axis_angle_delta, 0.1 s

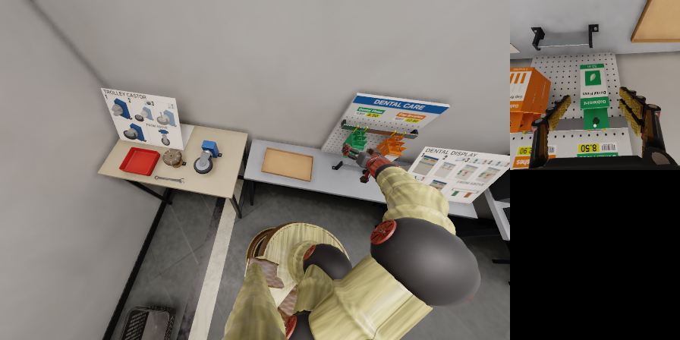R 573 -184 243, 78 3 -62, -3 100 1, 100. Base. Camera 34 203 943, 42 9 -90, 21 -98 0

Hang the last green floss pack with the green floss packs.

position: -0.5 0.0 0.1
base: 0.0 0.0 0.0
